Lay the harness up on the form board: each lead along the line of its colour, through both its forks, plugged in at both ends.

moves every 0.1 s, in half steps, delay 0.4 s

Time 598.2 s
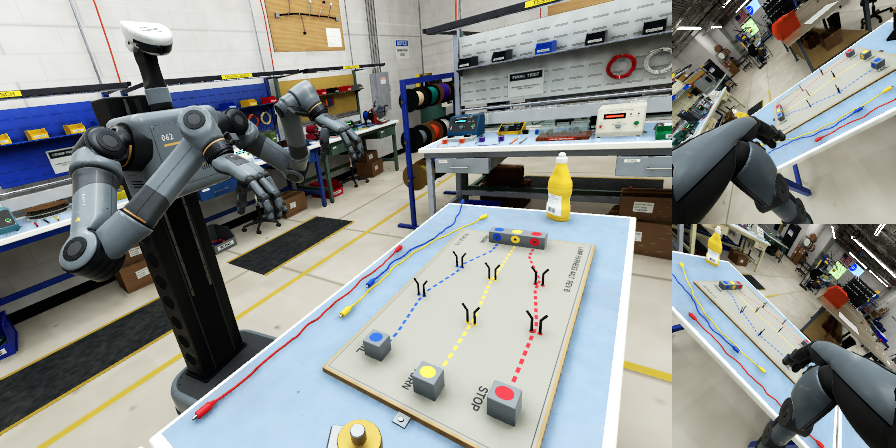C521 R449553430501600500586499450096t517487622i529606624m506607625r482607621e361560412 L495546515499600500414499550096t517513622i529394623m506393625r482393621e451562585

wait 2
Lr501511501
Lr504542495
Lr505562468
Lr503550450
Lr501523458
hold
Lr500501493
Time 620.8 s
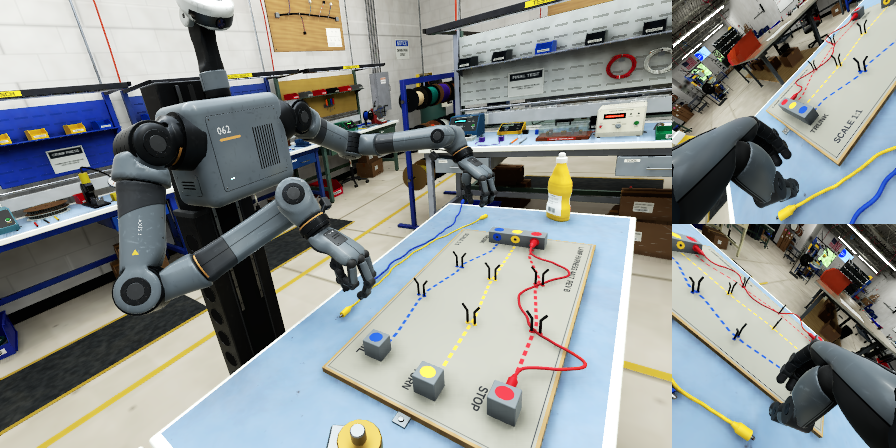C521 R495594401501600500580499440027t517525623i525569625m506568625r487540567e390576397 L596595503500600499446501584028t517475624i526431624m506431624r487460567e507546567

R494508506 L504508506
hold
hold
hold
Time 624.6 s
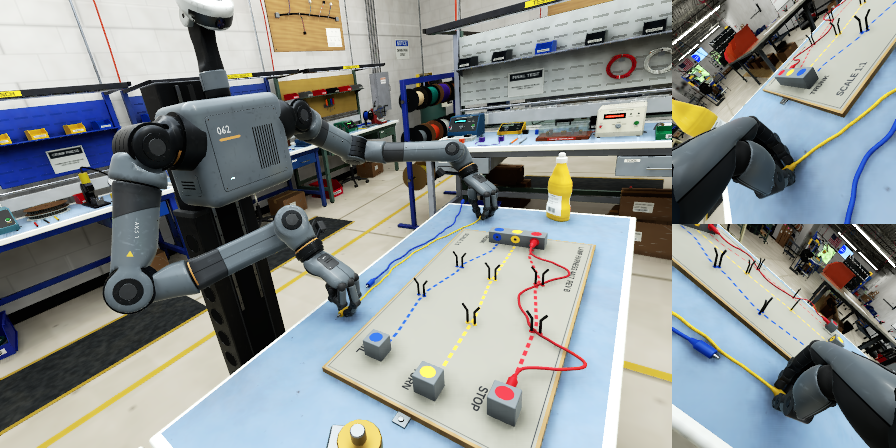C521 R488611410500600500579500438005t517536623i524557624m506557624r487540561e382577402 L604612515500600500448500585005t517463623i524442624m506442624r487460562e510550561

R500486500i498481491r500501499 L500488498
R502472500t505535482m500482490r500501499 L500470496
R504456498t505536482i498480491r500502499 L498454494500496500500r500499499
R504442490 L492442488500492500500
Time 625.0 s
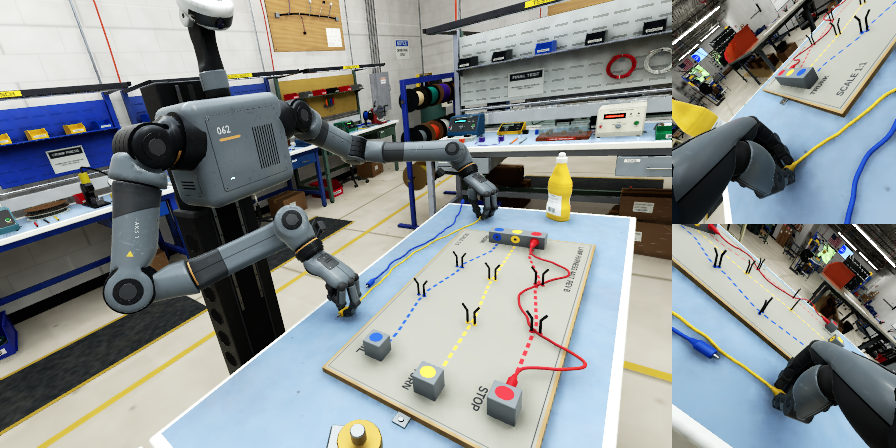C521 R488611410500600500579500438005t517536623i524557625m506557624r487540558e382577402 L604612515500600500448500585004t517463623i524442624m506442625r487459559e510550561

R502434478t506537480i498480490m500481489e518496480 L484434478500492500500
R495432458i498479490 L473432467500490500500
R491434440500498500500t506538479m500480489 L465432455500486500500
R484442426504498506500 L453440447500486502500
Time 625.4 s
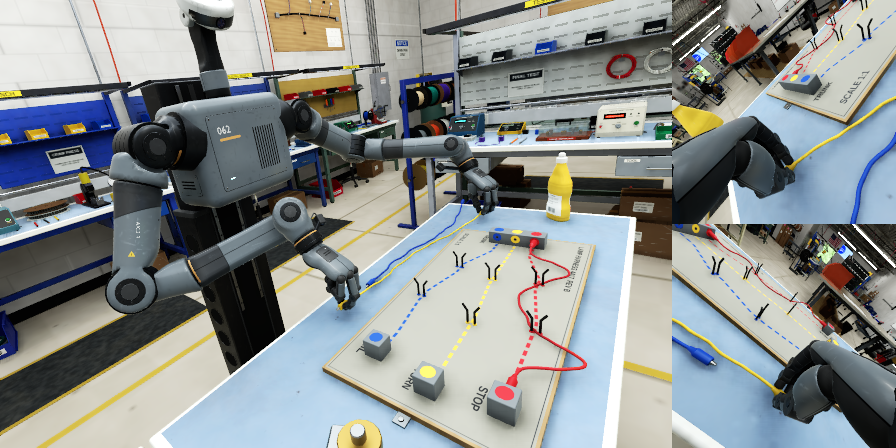C521 R488605410500600500579500438004t517536623i524557625m506557624r487542557e384577402 L604606514500600500447500585004t517462623i524442624m506442624r487458557e510548563

R480446416508498510500 L447444441500488500500
R482448412 L449452439500488500500
R486452412 L455454439498488502500
R500458416494500496500 L469458439498488502500
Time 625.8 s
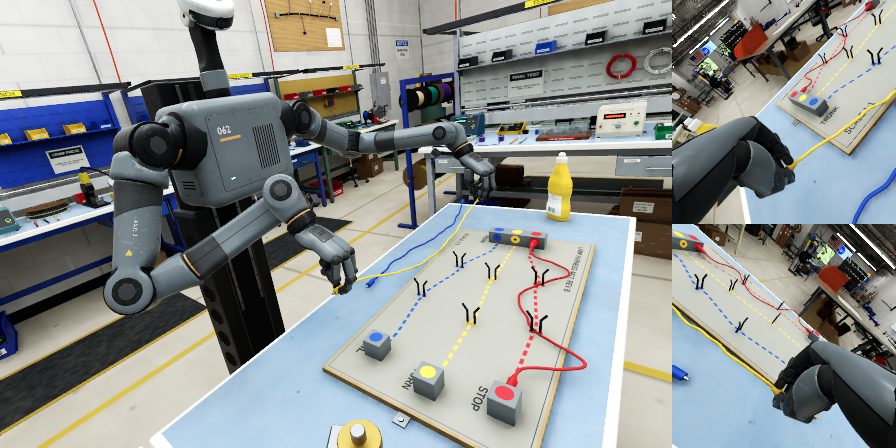C521 R488592404500600500579500438004t517536623i524557625m506557624r486543556e386576397 L600593509501600500441500581004t517462623i524442624m506442624r487458557e507544568

R518464422492500492500 L487462440500488500500
R542470425494500492500 L507470442500488500500
R560476429 L525476443500490502500
R573480434498498500500 L537480443500492502500
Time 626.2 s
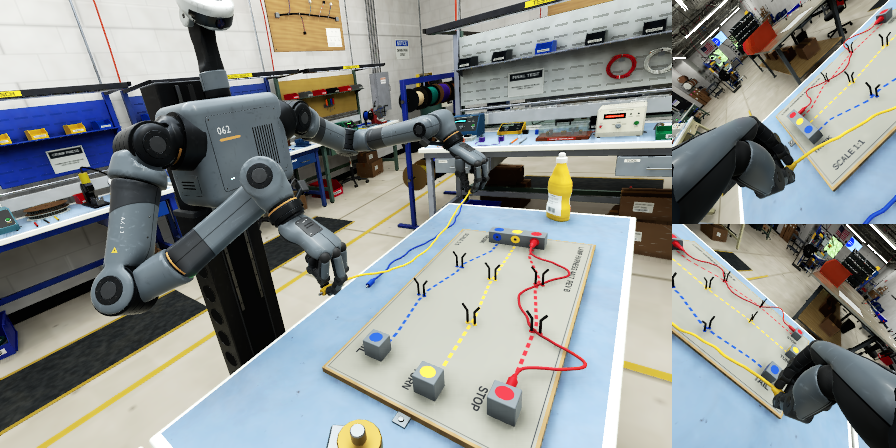C521 R483579383496600504579506440004t517536623i524557625m506557625r486543556e386572391 L588580494500600500433500574004t517462623i524442624m506442624r487458557e505543571

R579480434 L543480443498490500500
R579480436 L543480445498490498500
R577482438500500498500e567464470 L541480447500492498500
R567486446 L535484453500492500500
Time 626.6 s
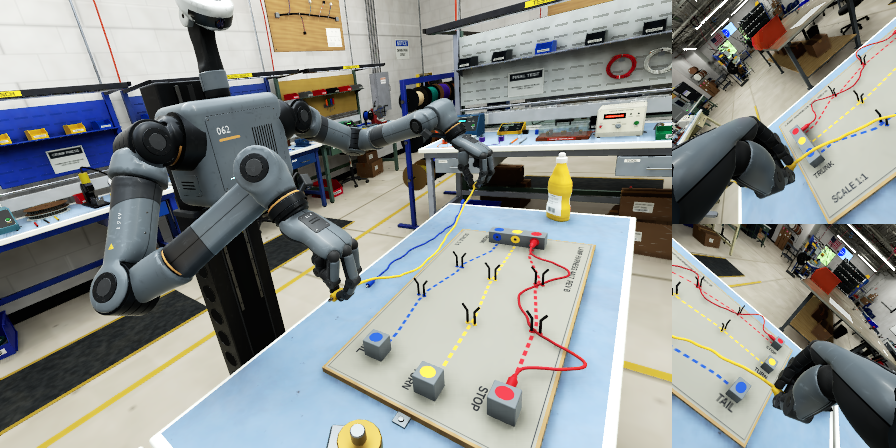C521 R490573368500600500580500440004t517536623i524557625m506557625r486543556e393569385 L587574483500600500427500568004t517462623i524442624m506442624r487458557e512543564

R555488455 L529488461500494500500
R539490471 L519490474500496500500t506463480m500521488
R524494483 L512492484498496498500
R510498492
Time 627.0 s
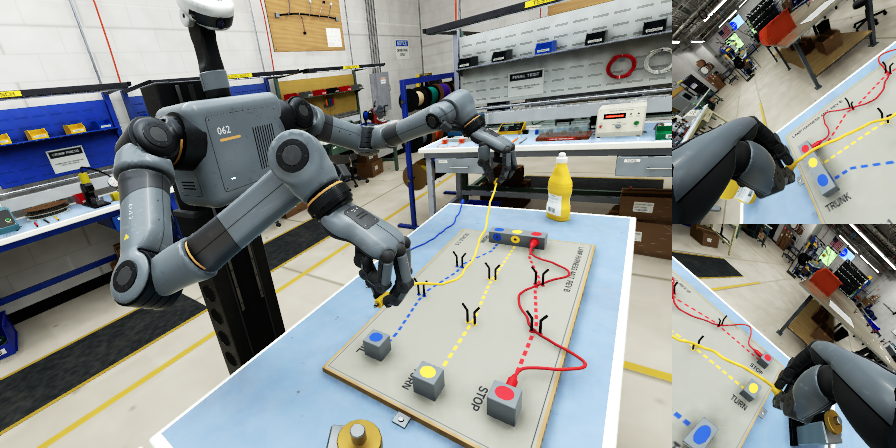C521 R509568352499600500580501441004t517536623i524557625m506557625r486543556e410562377 L598569469500600500422500562004t517462623i524442624m506442624r486458557e522542552

L500498498
hold
L500500500
hold
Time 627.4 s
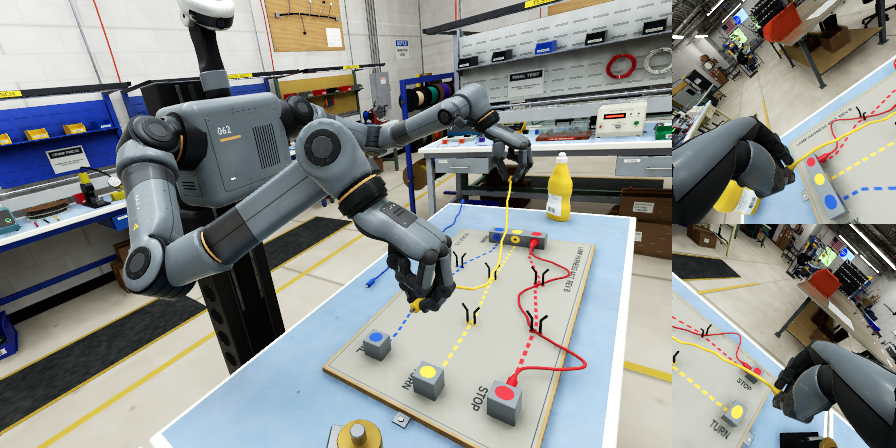C521 R518566345500600500580501440004t517536623i524557625m506557625r486543556e418557375 L603567463500600500419500559004t517462623i524442624m506442624r487458557e527542544

hold
hold
hold
hold
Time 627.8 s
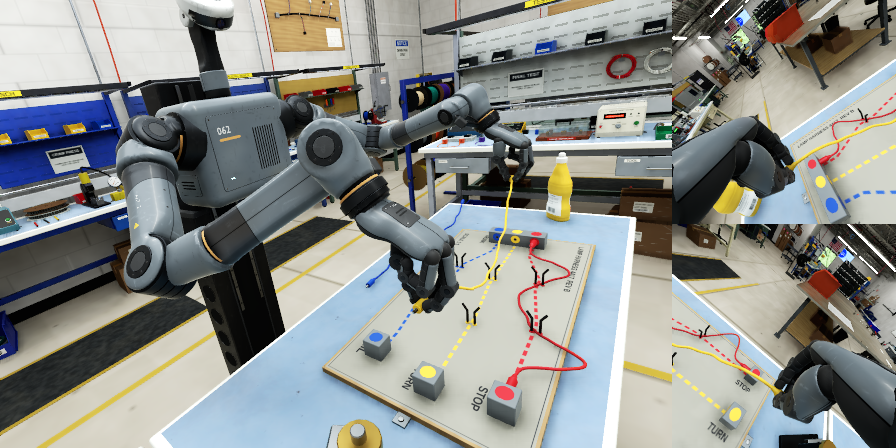C521 R518566344500600500580500441004t517536623i524557625m506557625r486543556e418557375 L603567462500600499419501559004t517462623i524442624m506442624r486458557e527542544

hold
hold
R496504504 L496506504
R494514506 L492514506
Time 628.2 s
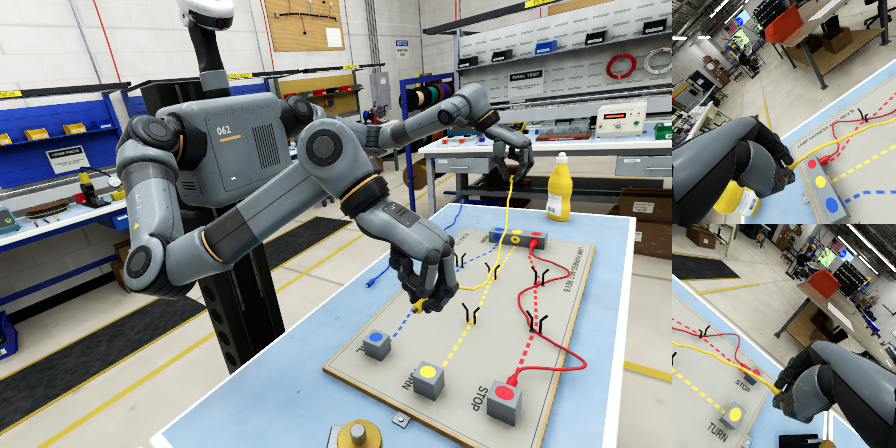C521 R518566344500600500580500441004t517536623i524557625m506557625r486543556e418557375 L603567462500600499419501559004t517462623i524442624m506442624r487458557e527542544

R492530508500502500500 L490528506
R494544512502504498500i498478489m500480488 L488544504
R500560516502506498500 L488560496498498502500m500521487
R508566520502510498500 L490568484
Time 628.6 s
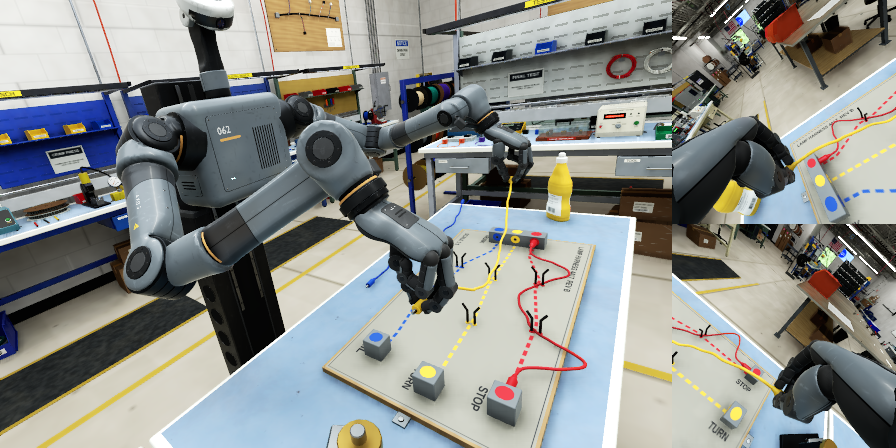C521 R518566345500600500580500440004t517536623i524557625m506557625r486543556e418557375 L602567463500600499419501559004t517462623i524442624m506442624r487458557e526542544

R521564530502510498500 L489564470
R529558537502508500500 L489558456498500500500
R535550543500506500500 L489550448498500502500
R535546545 L487546448498504502500
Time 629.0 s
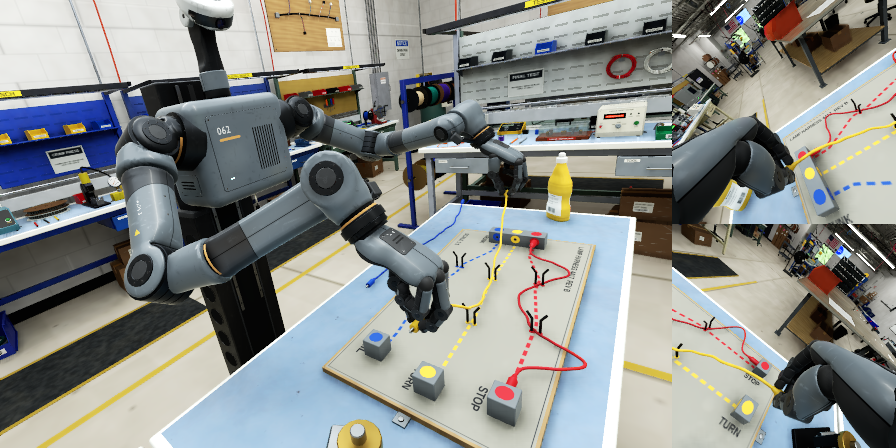C521 R517577348501600501578500438004t517536623i524557625m506557624r486543556e415561378 L600578463499600499419500558004t517463623i524442624m506442624r486458557e523546546

R527546535500494498500 L491548460498510500500
R517548524502486498500 L493552474498518500500
R506548512502480498500 L498548488498522500500
R500546504500478498500 L500544496500522498500
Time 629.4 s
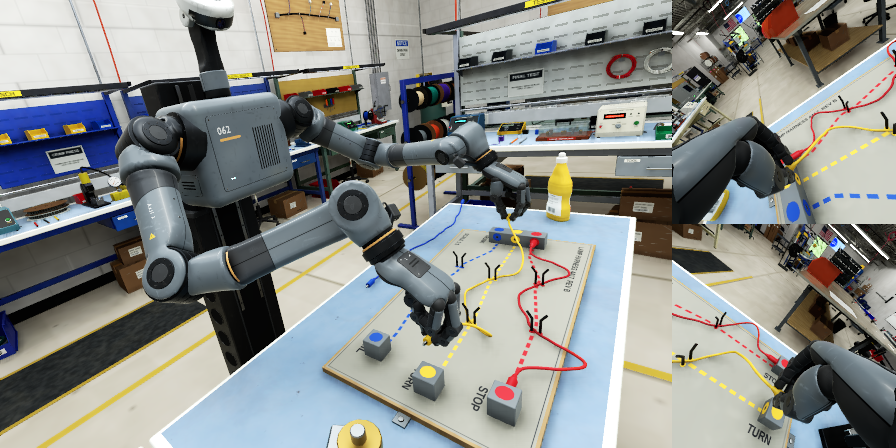C521 R523588355501600502575500433004t517536623i524557624m506557624r486543556e418566384 L598590455498600498419500558004t517463623i524442624m506443624r487458557e522552540

R498536498500482500500 L500532500500518498500
R500522498500488500500 L500520502500512500500
R500508500 L500510502
L500502500500502500500
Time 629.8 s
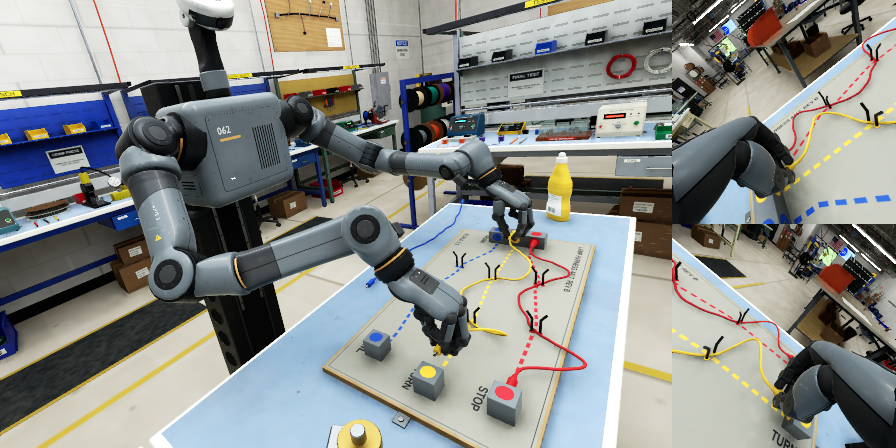C521 R527600360502600502582500442004t517536623i524557624m506557624r486543556e418567387 L596602448498600497428500569004t517463623i524442624m506443624r487458557e522555535

Lt505464481i498520490m500521487
hold
L500500502
R500500498
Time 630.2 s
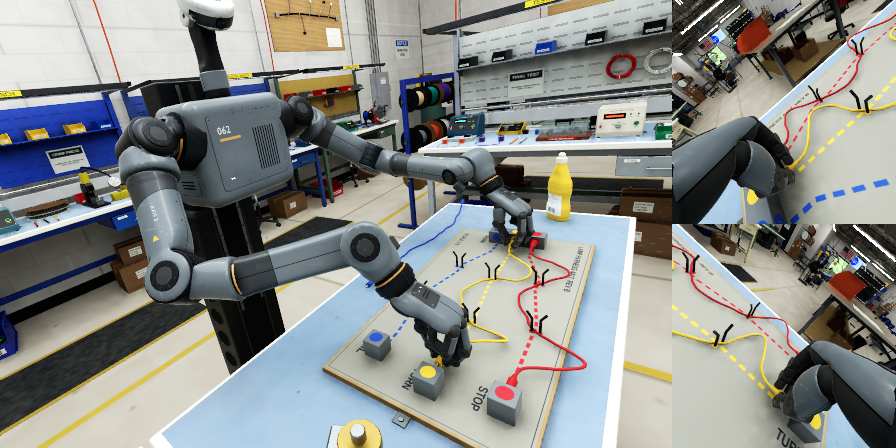C521 R527605360502600502586500448004t517536623i524557624m506557624r486543556e417568386 L596606448498600498433500574004t517463623i524442624m506443624r487458557e522555535

R498498496 L502500502500502500500
R496498494 L504500502
R496500494 L504500504
R494500492 L504500508
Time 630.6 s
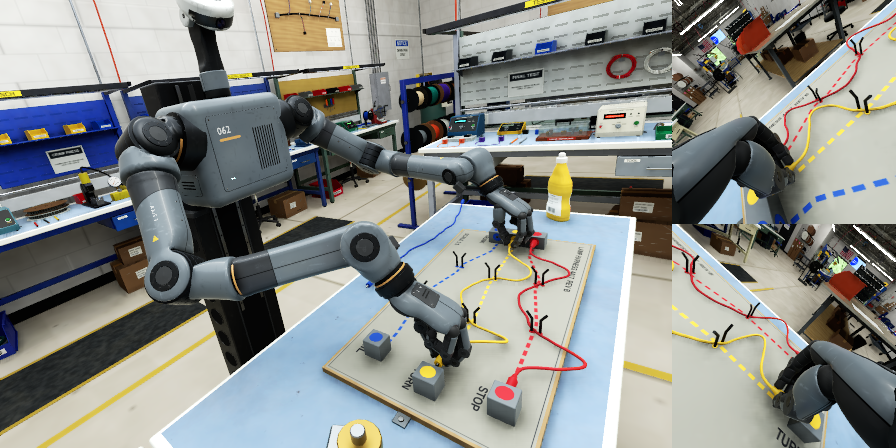C521 R527604360502600502586500448004t517536623i524557624m506557624r486543556e417568386 L596606448498600498433500574004t517463623i524443624m506443624r487458557e522555535

R492500492 L506500510
R492500492 L506500510e504490506
R492500492 L506498508
L506498506
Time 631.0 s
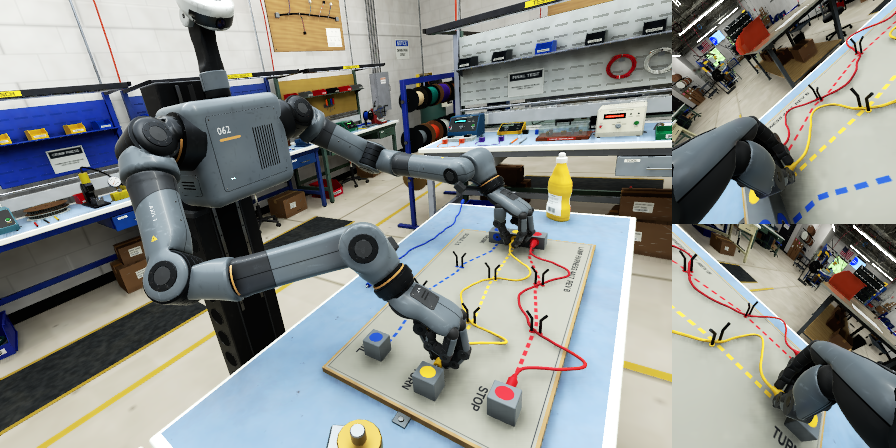C521 R526604359502600502586499448004t517536623i524557624m506557624r486543556e416568386 L597606449498600498434500575004t517463623i524443624m506443624r487458557e522554535

L504500506500500500500
hold
hold
R496502494
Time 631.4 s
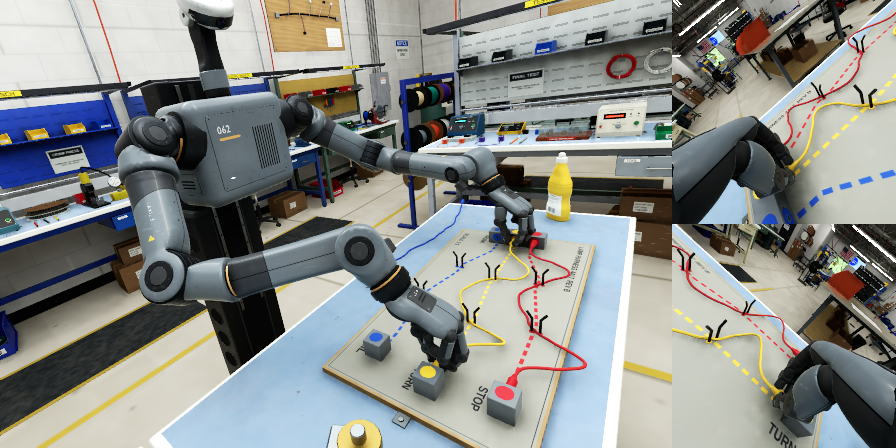C521 R525604358502600503586499448004t517537623i524557624m506557624r486543556e415567385 L598606451498600497434500575004t517463623i524443624m506443624r487458557e523553536

R494502492t506537480 L504502508
R490502490 L506502512
R486502486 L508502518
R484502486 L510504522
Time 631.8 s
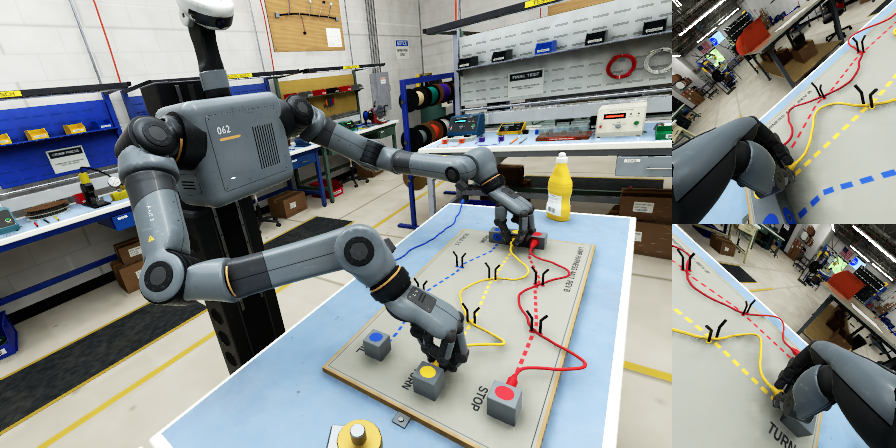C521 R525604358502600503586499448004t517537623i524557624m506557624r486543556e415567385 L598606451498600497434501575003t517463623i524443624m506443624r487458557e523553536

R482504484e486496488 L513504526
R480504482 L513504528
R478504481t505538479i498478490m500480489 L515504530t505462478i498519491m500519489
R478504481498502504500 L515504530
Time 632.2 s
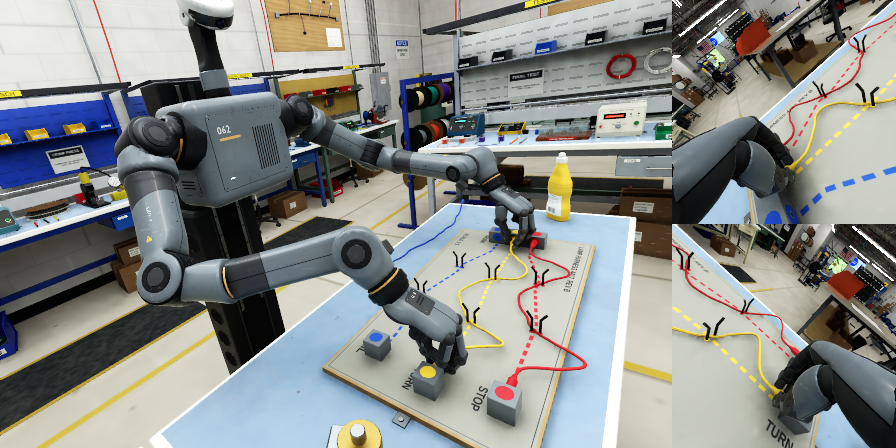C521 R524604357503600503586499449004t518537623i524558625m506557624r486543556e414567385 L599606452497600497434501575004t517463623i524443624m506443624r487458557e523553536

R478504481
hold
L515504528
R482504480
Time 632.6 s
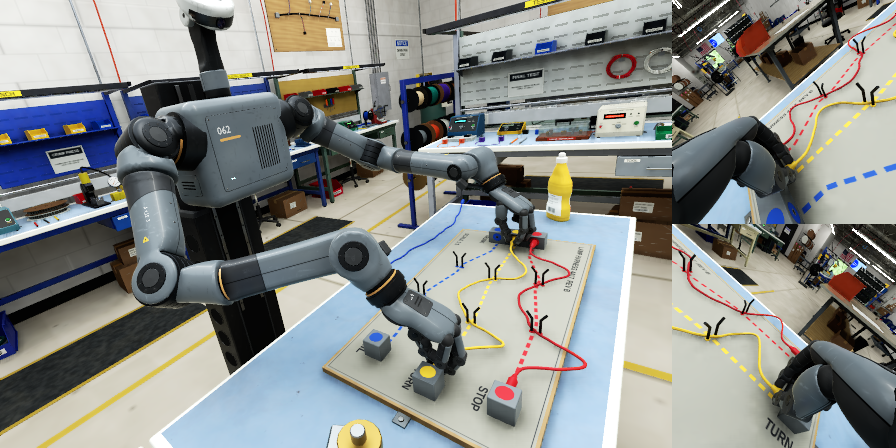C521 R524604357504600504586498450003t519539623i525560625m506558625r486543556e412567384 L599606452497600495435501576004t519462623i525441624m506442624r486458557e523552537

R486504486 L510504520
R492502492 L504502512
R496500498 L500500504
R500500502 L498500498
R500500502 L496498498
hold
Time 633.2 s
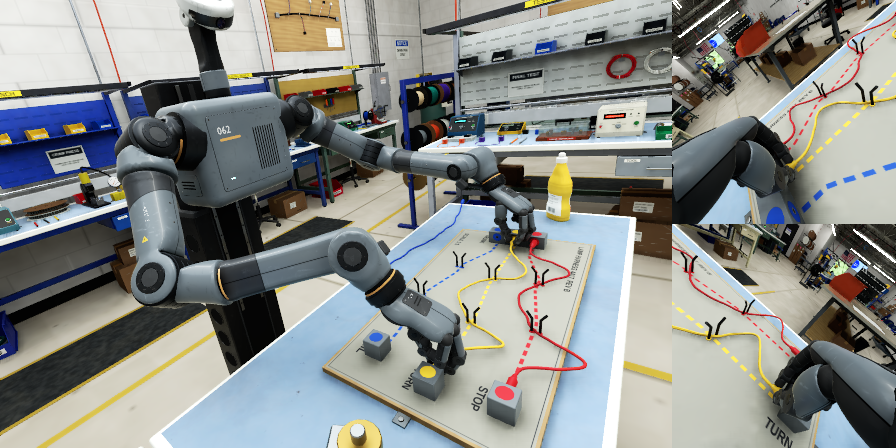C521 R524604357504600504587498450003t519540623i525560625m506559625r486543556e412567384 L599606453497600495435502576003t519461623i525440624m506441624r486458557e523552537

hold
Rt504528486i499483493m500483491 L498500500t504471486i499515494m500516492
R498498500t501510496i500494498m500494497 L498500502t501490497i500505499m500506498
Rt500499500i500501500m500501500 L498498502t500501500i500499500m500499500
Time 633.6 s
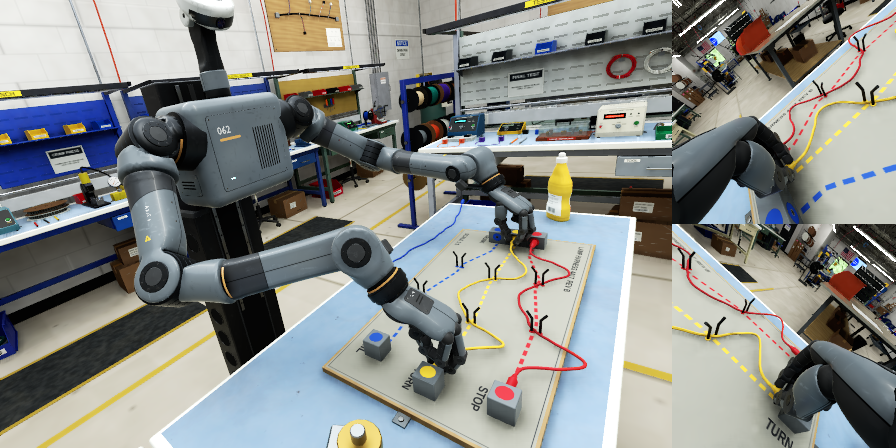C521 R524604357502600503586499449003t518540623i525559625m506559625r486543556e413567384 L599606452498600497434501575003t517461623i525441624m506441624r487458557e523553537

Rt500499500i500501500m500501500 Li500499500
Rt500499500i500501500m500501500 Lt500501499i500499499m500499499
Rt500499500i500501500m500502500 Lt500501499i500499499m500499499
Rt500494500i500504499m500505499r500499502 Lt500507500i500495500m500495500r500501502
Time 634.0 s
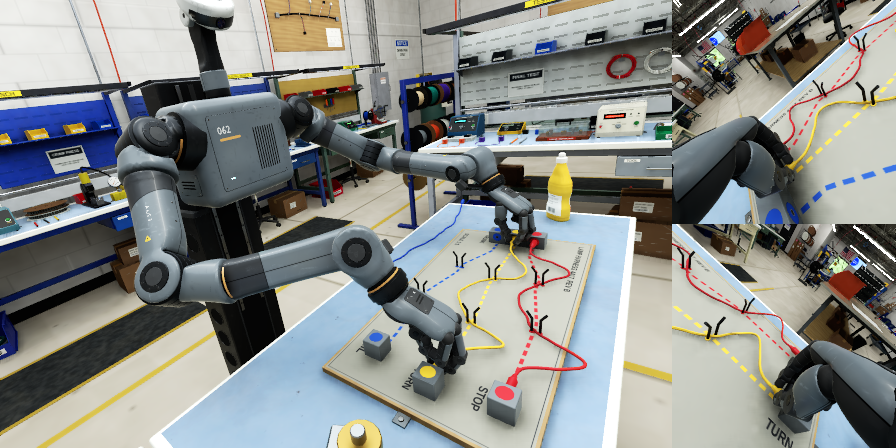C521 R524604357502600503586500449003t517539623i525560625m506559626r486543556e414567384 L599606452498600497434501575004t517461623i525441624m506441625r487458557e523553537

R500500500t500488500i501510498m500510498r500499505 Lt500511501i501489500m500491500r500501505
Ri501507499m500507499r500499505 Li501492500m500493500r500502506
Rt499494500i500503500m500503500r500499505 Li500498500m500497500r500501506
R500498500r500499505 L500498500t500503500r500501505
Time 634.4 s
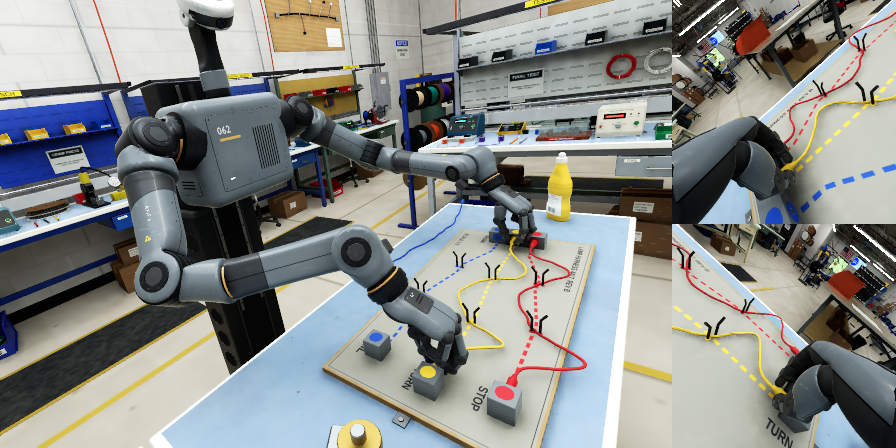C521 R524604357502600503586500449009t518536623i525563626m506562626r486543556e414567384 L599606452498600497434500575009t517464622i525438624m506438625r486458557e523553537

R500492502m500499500r500499504 L500490498m500501500r500500503
R502482504i500499500r500499503 L498480498
R502472512 L492466500r500500501
R500464522 L488458506500496500500
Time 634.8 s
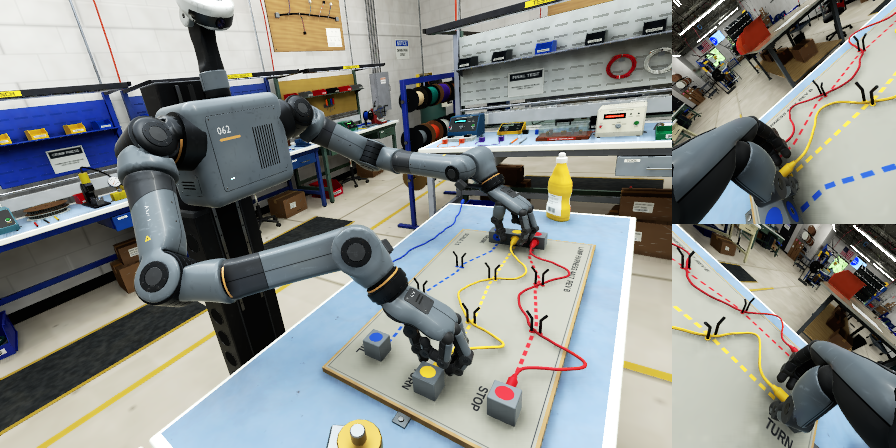C521 R524604357502600503586500449028t517526623i526570624m506570624r487542561e414567384 L599606452498600497434500575027t517473623i526429624m506430625r487460562e523553537

R493464542500502500500 L483460522500492500500
R485470562 L477466541500490500500
R480480580498502502500 L469478557502486500500
R476486591498504502500 L468486567502484500500
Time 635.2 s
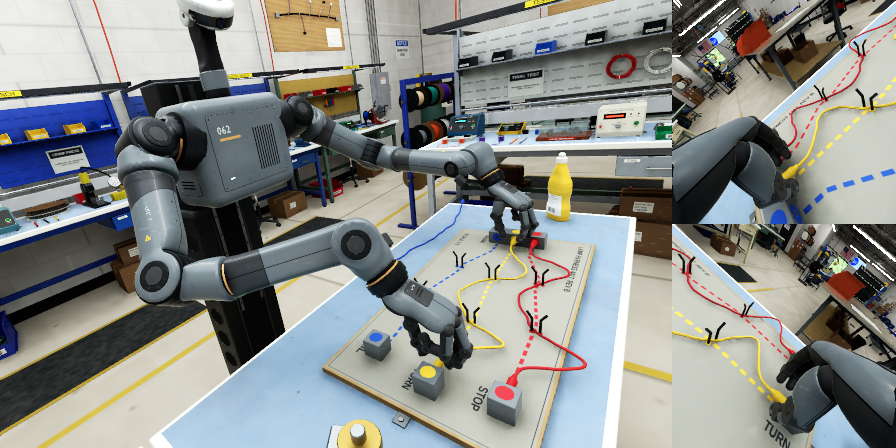C521 R524601358502600503586500449027t517525623i526569625m506569625r487540566e414567384 L598601452498600497434500575028t517475623i526431624m506431625r487460566e523552538

R472490595498504502500 L466492571502482500500
R472490595500504502500 L466492571502482500500
R472492593500504502500 L470492573502484500500
R474494587 L474492575502486500500
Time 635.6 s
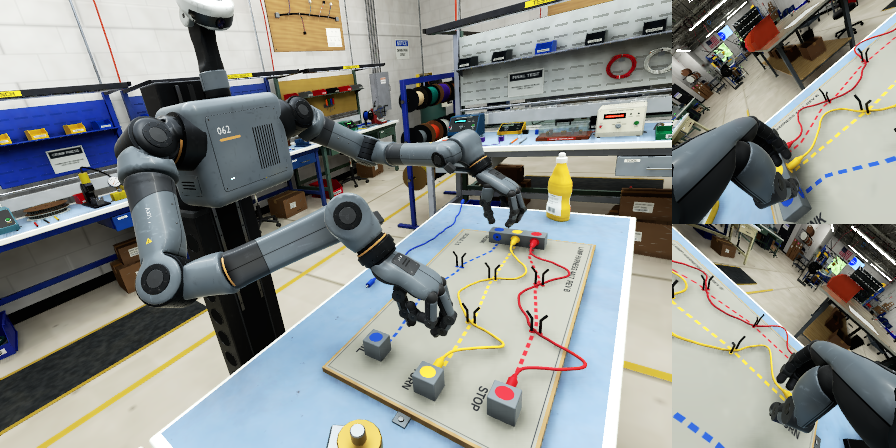C521 R522595368502600502585499448027t517525623i526569625m506569625r487540566e412569387 L594594458498600497429501571028t517475623i526431624m506431625r487460567e520550548

R480496576500502502500 L486496580502486500500
R483498564e500508518 L500500586502488500500
R487502552500502500500e500506512 L514504590500492500500
R489504542 L522508592500496500500
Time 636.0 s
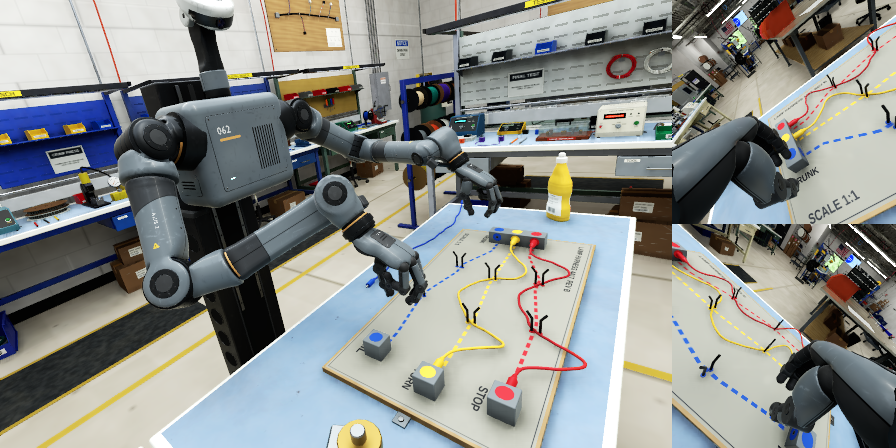C521 R516592392501600501583500444027t517525623i526569625m506569625r487540566e410574394 L586592476499600498419500559028t517475623i526431624m506431625r487460567e511548562

R489504538 L526508595502496500500
R489504540500500502500 L526506597502494500500
R491506540 L526506597
R491506538 L526508597500496500500e482474520
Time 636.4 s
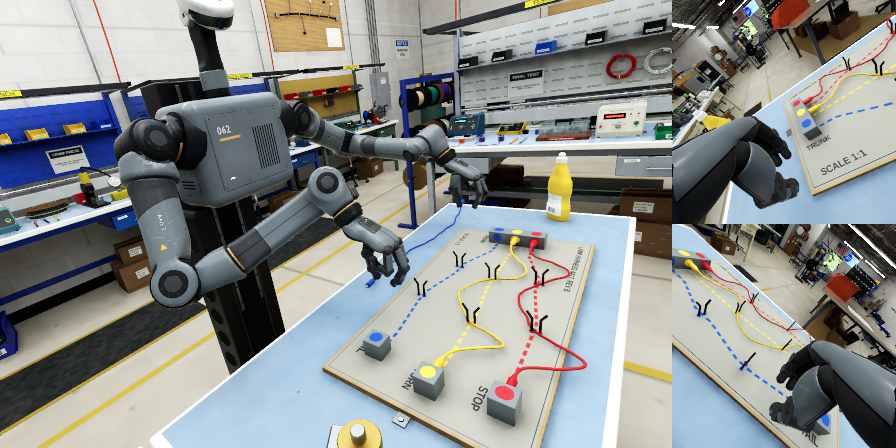C521 R512592405501600501582500443027t517525623i526569625m506569625r487540566e409577398 L585592492500600499415500553028t517475623i526431624m506431625r487460567e502543573

R491506538500502500500 L526508595500494500500
R489504538 L526506595502494500500
R489504538 L526506595502496500500
R491506540 L526508595502496500500
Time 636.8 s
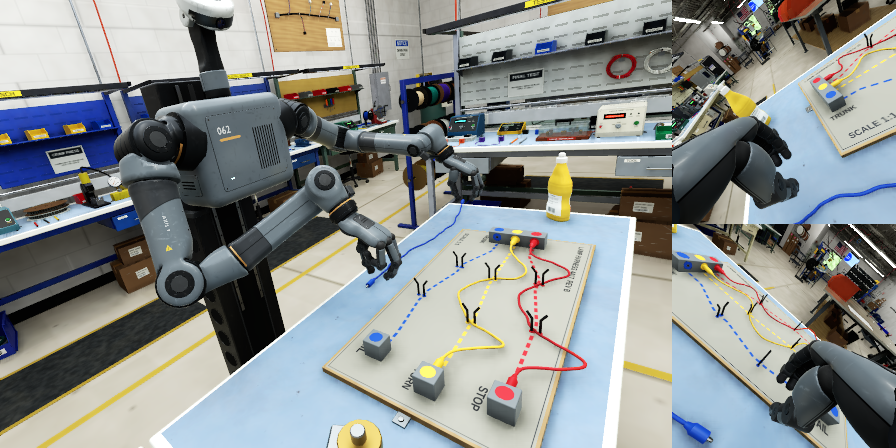C521 R510593414501600501582500443027t517525623i526569625m506569625r487540566e409578402 L591593513500600499413500550028t517475623i526431624m506431625r487460567e496539579

R491510540 L526512589500496500500
R489514540500502502500 L522516584500496500500
R489520538 L518520568
R491524536500500500500 L515524552502498498500
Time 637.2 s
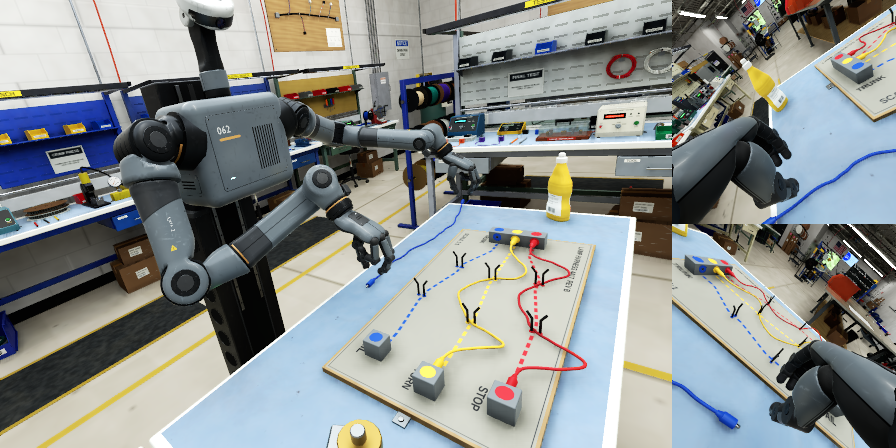C521 R507594424501600500582500442027t517525623i526569625m506569625r487540566e409579405 L597595537500600499411500546028t517475623i526431624m506431625r487460567e494535581

R493520524 L509520532
R494514516 L504514518
R498508508500500500500 L502506508
hold
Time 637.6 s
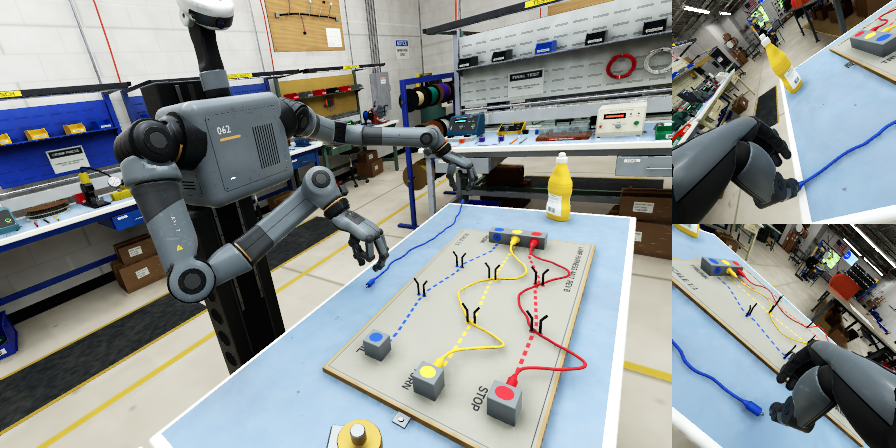C521 R505597433500600500581500441027t517525623i526569625m506569625r487540566e409581410 L602598555500600499410500544028t517475623i526431624m506431625r487460567e495535581

R500500500 L500500500
hold
R500502500 L498502498
R500514500 L498512496
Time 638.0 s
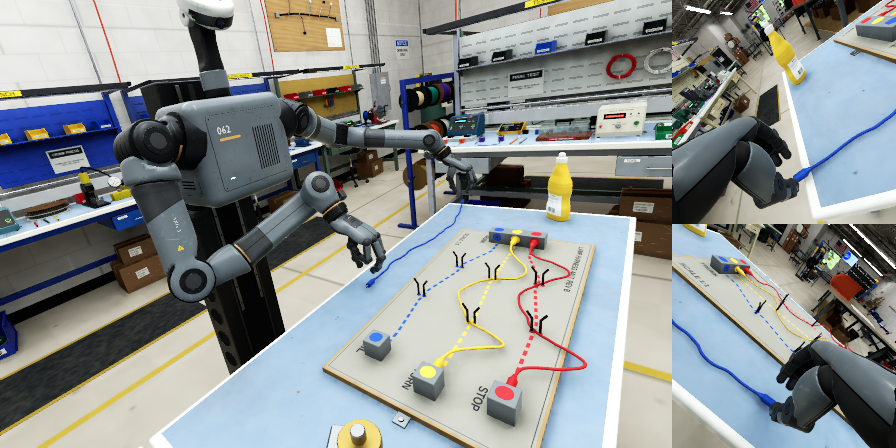C521 R504600437500600500581500442027t517525623i526569625m506569625r487540566e408581411 L604602560501600500410501544028t517475623i526431624m506431625r487460567e496537580

R502526502 L498524494
R504536502e496500494 L498534492
R504538504 L498538490
R502530502 L498530494
R500520500 L500518498
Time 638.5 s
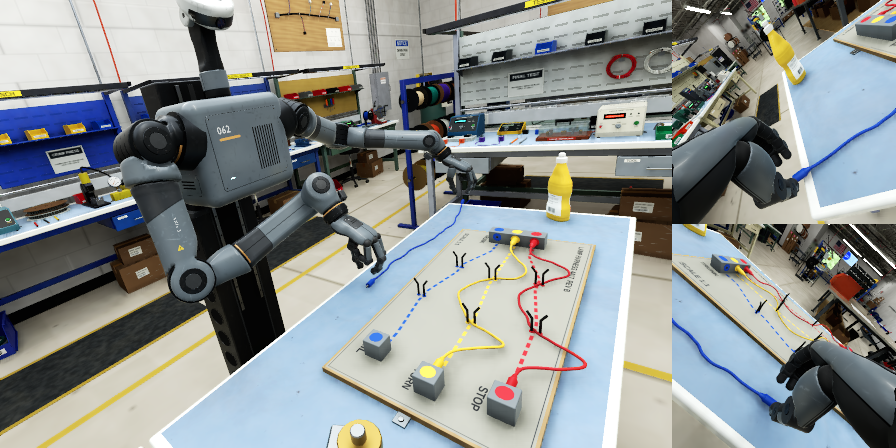C521 R504602437500600500581500442027t517525623i526569625m506569625r487540566e408581411 L604603560501600500410500544028t517475623i526431624m506431625r487460567e495537580

R500514500 L500512500
R500510500 L500510500
hold
hold
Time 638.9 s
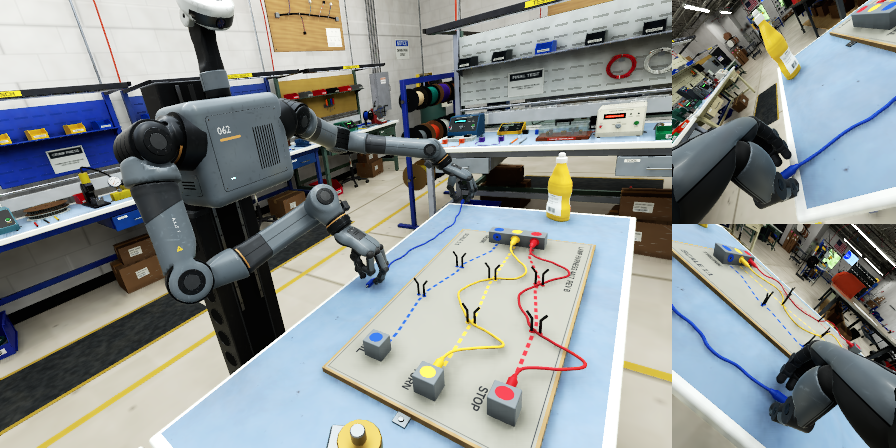C521 R505609437500600500581500442027t517525623i526569625m506569625r487540566e407581411 L603610558500600500410500544028t517475623i526431624m506431625r487460567e496540578

L498502498
R500500498t500501500i500498500m500497500 L498500498t500498500i500502500m500503500
Rt500504500i500495500m500495500 Lt500496500i500504500m500505500
Rm500495500 Li500504500m500505500
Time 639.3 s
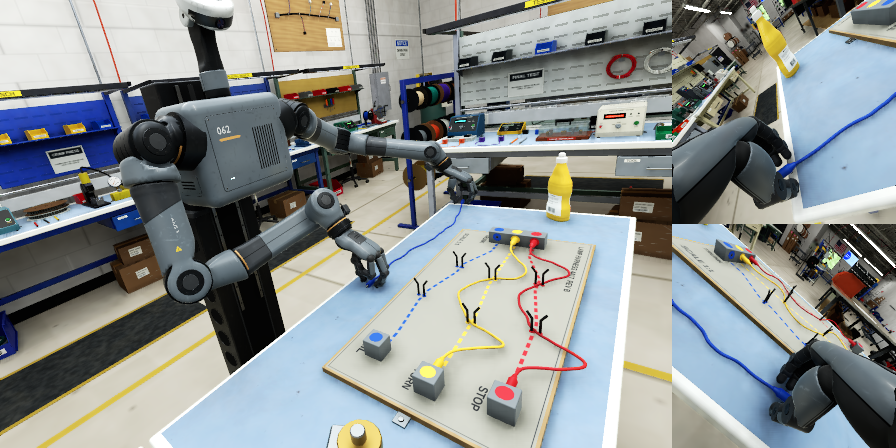C521 R505611437500600500581500442027t517525623i525569625m506569625r487540566e406581411 L603612558501600500410501544028t517475623i526431624m506431625r487460567e496541577

Ri500495500m500495500 Lt500496500i500504500m500505500
Rt500503500i500495500m500495500 Lt500497500i500504500m500505500
Ri500495500m500495500 Lt500497500i500504500m500505500
Rt500503501i500495500m500495500 Lt500497500i500504500m500506500
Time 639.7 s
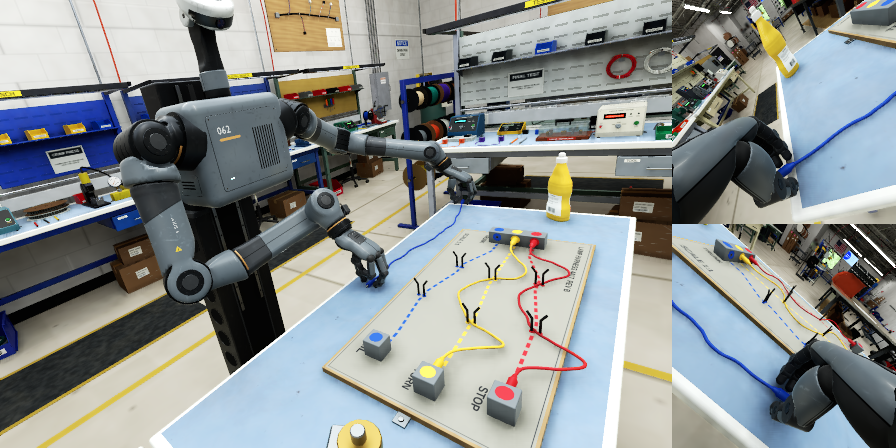C521 R505611437500600500581500442022t517527623i525566625m506566625r487540566e406581411 L603612558500600500410500544023t517473623i525434624m506435625r487460567e496541577

Rt500503501i499495500m500495500 Lt500496500i500504500m500506500
Rt500504500i499494500m500495500 Li500505500m500503500
Rt500500499i499494500m500500499 Lt500501500i500505500m500500499
Rt501510497i500496498m500496498 Li500505500
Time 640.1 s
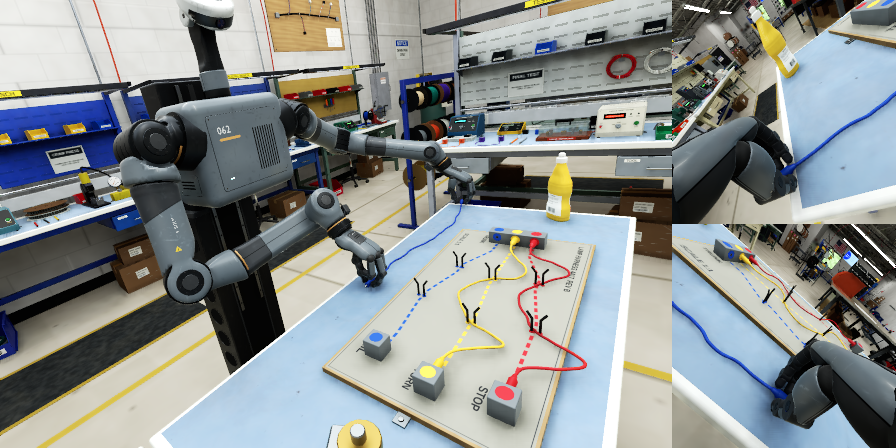C521 R505611437500600500581500442013t517530623i525560625m506559625r487540566e406581411 L603612558501600500410500544014t517470623i525439625m506441625r487460567e496541577

Rt503526491i499489495m500489494r500500498 Lt500499500i500501500m500502499
Rt505538483i499483492m500483491r500500497 L500500500t502482495i500506497m500509496r500500499
Ri499483492r500500497 Lt504468487i499513494m500516493r500500497
R500500500t505538480i498480490m500482489r500500497 Lt506460479i498519490m500520489
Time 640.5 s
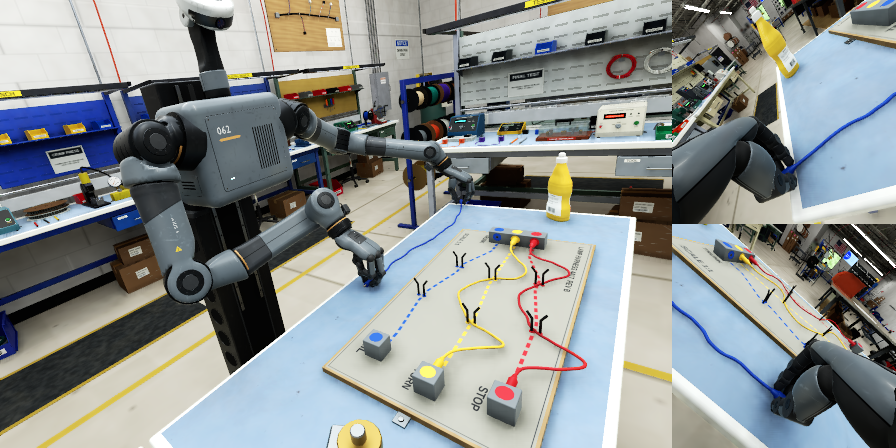C521 R505611437500600500581500442009t517531624i524556626m506557625r487540566e406581411 L603612558501600500410501544010t517469624i524444625m506443625r487460567e496541577

Rt506539479i498479489m500481489r500500497 Li498520490r500500497
Rr500500497 Lr500500497
Rt506540479m500480489r500500497 Lt505462479i498520490m500520488r500500497
Li498521490m500521488r500500497
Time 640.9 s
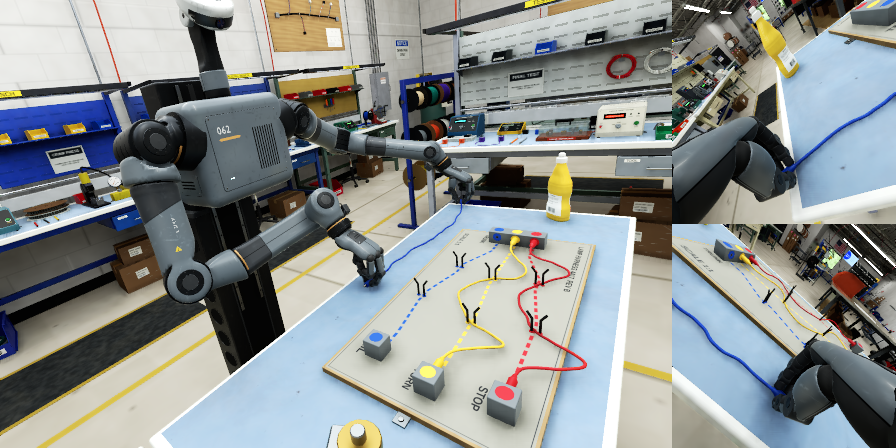C521 R505611437500600500581500442004t517535623i524556625m506556624r487540563e406581411 L603612558501600500410501544005t517466623i524445624m506445624r487460565e496541577

Ri498478490m500479489r500501498
R500496500 L500496500t505461480r500499497
R500488500 L500488498
R504470498500502500500t507540478i498477489m500478487r500501499 L504470494500502500500
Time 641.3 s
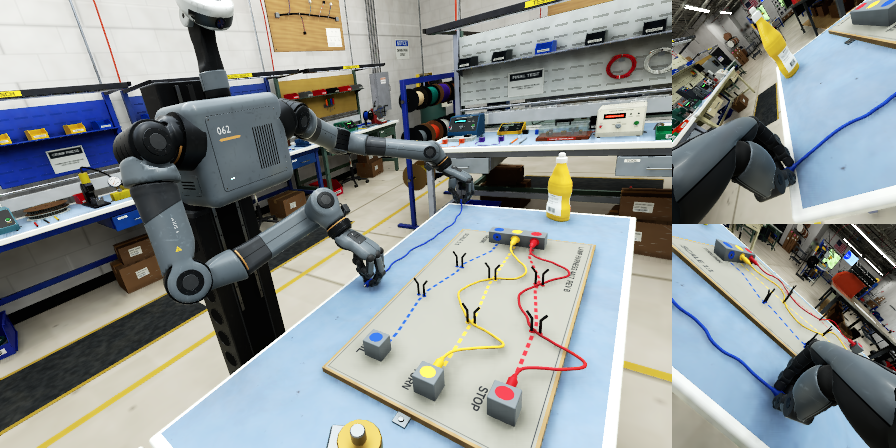C521 R505611437500600500581500442004t516535623i524556624m506556625r487540559e406581411 L603612558501600500410501544003t517465623i524445624m506445625r487460561e496541577

R508456494 L504454490500504500500t506461479i498522490m500522487r500499499
R506446486500504500500 L502444478500508500500t505464482i498520491m500521488
R501440474500506500500r500501499e518496492 L501438462500510500500t504468485i499518492m500519490r500499499e504470510
R493440458500506500500 L495442444500510502500t503473489i499516494m500517492r500499500e502468510
